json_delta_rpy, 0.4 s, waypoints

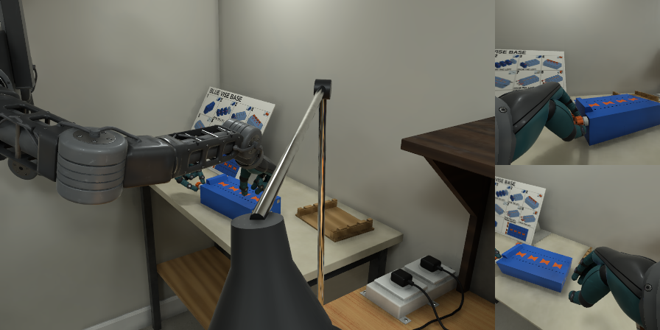R 609 -184 144, -14 35 -93, 93 36 0, 20, tips 15 29 124, 24 64 125, 6 64 125, -10 40 66. L 533 104 55, 57 -44 -69, -82 -37 -44, 7, tips 15 -30 124, 16 -61 125, 7 -44 71, -10 -41 62. Base. Camera 271 -1178 595, 29 89 -34, 95 -31 0

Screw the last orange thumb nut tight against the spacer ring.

{"right": {"position": {"x": 0.3, "y": -0.3, "z": 0.2}, "grip": 0.22, "thumb": {"thumb_x": 0.1, "thumb_y": -0.1, "thumb_z": 0.0}, "index": {"index_x": 0.0, "index_y": 0.1, "index_z": 0.0}, "middle": {"middle_x": 0.0, "middle_y": 0.1, "middle_z": 0.1}, "ring": {"ring_x": 0.0, "ring_y": 0.0, "ring_z": 0.1}}, "left": {"position": {"x": -1.8, "y": -1.2, "z": -0.6}, "rotation": {"roll": 3.8, "pitch": -8.2, "yaw": -0.3}, "grip": 0.12, "thumb": {"thumb_x": 0.0, "thumb_y": 3.9, "thumb_z": 0.1}, "index": {"index_x": -0.4, "index_y": -3.7, "index_z": 0.4}, "middle": {"middle_x": 0.0, "middle_y": 0.0, "middle_z": 0.7}, "ring": {"ring_x": 0.0, "ring_y": 0.0, "ring_z": 1.4}}, "base": {"forward": 0.0, "left": 0.1, "turn_left": 0.0}}
